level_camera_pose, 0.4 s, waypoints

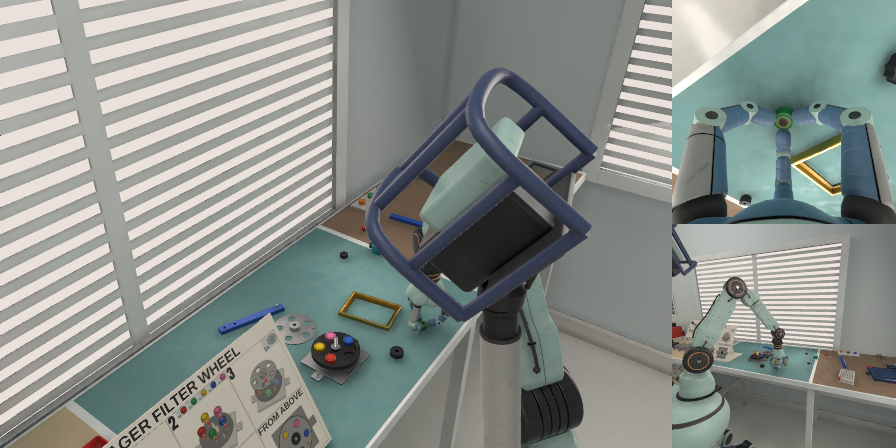R 227 1008 1131, 0 100 0, -100 0 8, 20, tips 0 -19 132, 16 9 133, -15 7 131. Base. Camera 1017, 0 53 85, 100 -1 0
R557752533500600500400500508020t500500500i500500500m500500500 B500500500

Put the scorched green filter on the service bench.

R557747533501600499400501508033t500493500i506504500m493505501
